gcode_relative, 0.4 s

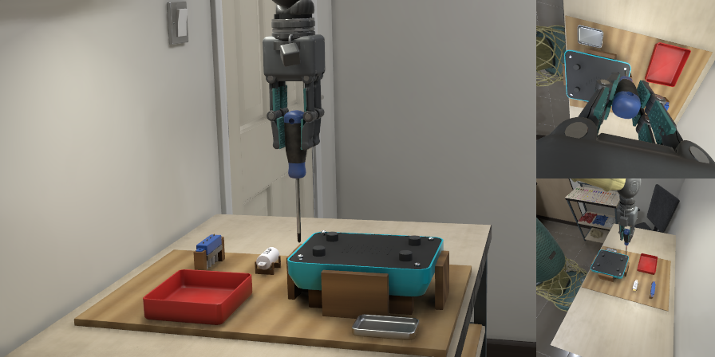R 685 100 1134, 1 0 -100, 99 -14 1, 31. Base. Camera 394 1362 1339, 25 -95 -20, -97 -25 -4

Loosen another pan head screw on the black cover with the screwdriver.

G91 G1 X1.2 Y0.0 Z-9.0 A0.0 B0.1 C-0.2 S0.0
